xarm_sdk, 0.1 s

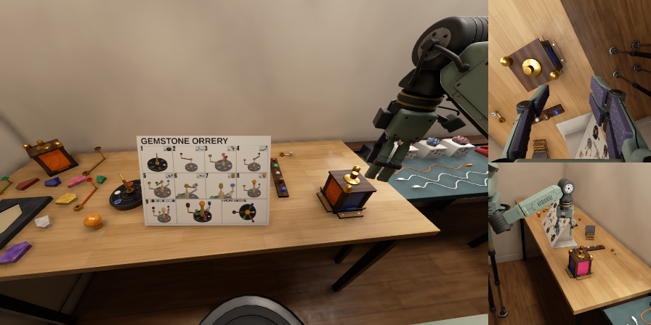R 591 -288 256, 0 0 -100, -96 29 0, 60. Base. Camera 242 9 515, 78 8 -62, 10 -99 0
arm.set_servo_cartesian([591.2, -287.9, 256.4, -179.9, -0.2, -106.9])
arm.set_gripper_position(424)
base.move(0.0, 0.0, 0.0)

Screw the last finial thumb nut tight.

finish()
